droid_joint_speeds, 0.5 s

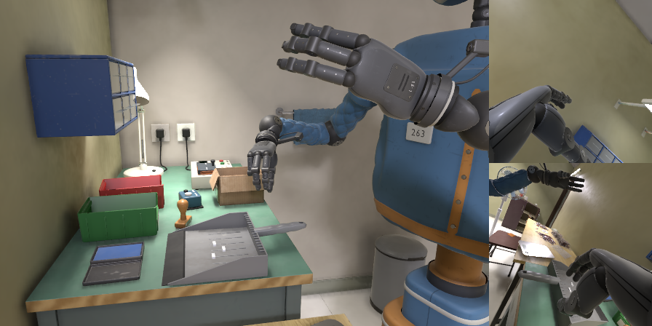R joints -24 47 24 127 90 -53 -34, 370 -310 128, 21 36 -91, 71 58 39, 44, tips 17 17 124, 26 77 125, 6 77 125, -13 40 67. L joints 28 14 -19 127 41 -32 70, 495 33 425, 18 -98 11, -90 -21 -38, 96, tips 17 13 122, 29 -106 124, 6 -107 125, -18 -107 121. Torso joints 372. Camera 823 418 394, -46 -86 -23, -88 47 0

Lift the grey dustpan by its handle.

[0.64, -0.07, -0.72, -0.26, 0.24, -0.14, -0.54, 0.54, 0.000, 0.000, 0.000, 0.000, 0.000, 0.000, 0.000, 0.000, 0.000, 0.000, 0.000, 0.000, 0.00, 0.00, 0.00, 0.00, 0.00, 0.00, 0.00, 0.00, 0.000, 0.000, 0.000, 0.000, 0.000, 0.000, 0.000, 0.000, 0.000, 0.000, 0.000, 0.000, 0.000]
